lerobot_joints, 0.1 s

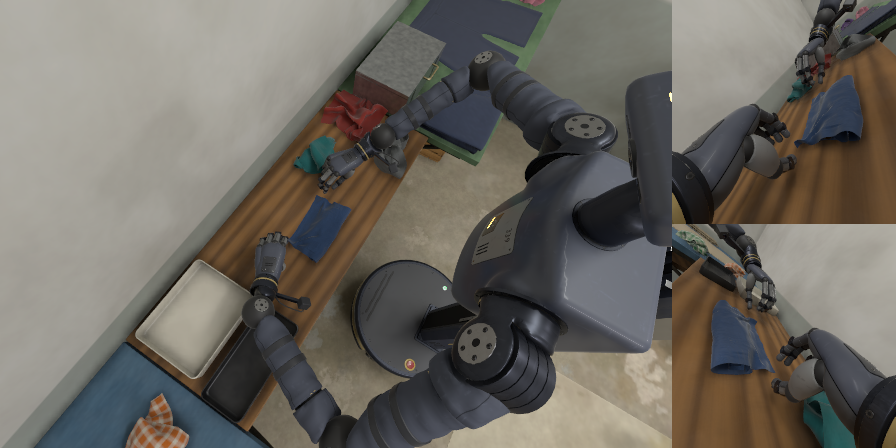R joints 68 47 -107 96 27 9 40, 523 -69 43, 22 45 -87, 40 77 50, 28, tips 14 25 124, 24 68 126, 6 68 125, -10 41 66, -21 39 59. L joints 22 48 -37 90 113 -42 -72, 529 178 42, 21 -45 -87, -40 77 -50, 28, tips 15 -25 124, 21 -68 125, 4 -69 125, -13 -69 121, -28 -71 109. Torso joints 715. Base. Camera 311 347 876, 14 -35 -92, -85 -52 7
{"right_j1.pos": 68.0, "right_j2.pos": 47.2, "right_j3.pos": -106.5, "right_j4.pos": 95.8, "right_j5.pos": 27.4, "right_j6.pos": 9.1, "right_j7.pos": 39.6, "right_grip.pos": 29, "right_thumb_x.pos": 14.4, "right_thumb_y.pos": 25.3, "right_thumb_z.pos": 124.2, "right_index_x.pos": 23.8, "right_index_y.pos": 68.3, "right_index_z.pos": 125.7, "right_middle_x.pos": 6.4, "right_middle_y.pos": 68.5, "right_middle_z.pos": 125.4, "right_ring_x.pos": -9.9, "right_ring_y.pos": 40.7, "right_ring_z.pos": 65.7, "right_little_x.pos": -21.1, "right_little_y.pos": 39.3, "right_little_z.pos": 59.3, "left_j1.pos": 22.0, "left_j2.pos": 47.7, "left_j3.pos": -36.7, "left_j4.pos": 89.7, "left_j5.pos": 113.2, "left_j6.pos": -41.9, "left_j7.pos": -71.8, "left_grip.pos": 30, "left_thumb_x.pos": 14.6, "left_thumb_y.pos": -25.1, "left_thumb_z.pos": 124.0, "left_index_x.pos": 21.1, "left_index_y.pos": -68.4, "left_index_z.pos": 125.0, "left_middle_x.pos": 4.1, "left_middle_y.pos": -68.7, "left_middle_z.pos": 125.1, "left_ring_x.pos": -12.6, "left_ring_y.pos": -69.2, "left_ring_z.pos": 121.4, "left_little_x.pos": -28.0, "left_little_y.pos": -71.2, "left_little_z.pos": 109.5, "t1.pos": 714.9, "forward.pos": 0.0, "left.pos": 0.0, "turn_left.pos": 0.0}

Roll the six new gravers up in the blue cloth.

{"right_j1.pos": 70.9, "right_j2.pos": 49.2, "right_j3.pos": -106.3, "right_j4.pos": 102.5, "right_j5.pos": 30.0, "right_j6.pos": -1.3, "right_j7.pos": 42.3, "right_grip.pos": 36, "right_thumb_x.pos": 15.4, "right_thumb_y.pos": 22.5, "right_thumb_z.pos": 124.3, "right_index_x.pos": 23.7, "right_index_y.pos": 71.8, "right_index_z.pos": 125.7, "right_middle_x.pos": 6.3, "right_middle_y.pos": 72.1, "right_middle_z.pos": 125.4, "right_ring_x.pos": -9.9, "right_ring_y.pos": 40.7, "right_ring_z.pos": 65.8, "right_little_x.pos": -21.7, "right_little_y.pos": 39.0, "right_little_z.pos": 59.4, "left_j1.pos": 25.5, "left_j2.pos": 54.2, "left_j3.pos": -43.2, "left_j4.pos": 97.6, "left_j5.pos": 105.7, "left_j6.pos": -34.3, "left_j7.pos": -55.4, "left_grip.pos": 37, "left_thumb_x.pos": 14.6, "left_thumb_y.pos": -21.1, "left_thumb_z.pos": 124.0, "left_index_x.pos": 21.1, "left_index_y.pos": -71.5, "left_index_z.pos": 125.0, "left_middle_x.pos": 4.1, "left_middle_y.pos": -71.7, "left_middle_z.pos": 125.1, "left_ring_x.pos": -12.6, "left_ring_y.pos": -72.2, "left_ring_z.pos": 121.4, "left_little_x.pos": -27.4, "left_little_y.pos": -74.8, "left_little_z.pos": 109.5, "t1.pos": 714.3, "forward.pos": 0.1, "left.pos": 0.0, "turn_left.pos": 0.0}
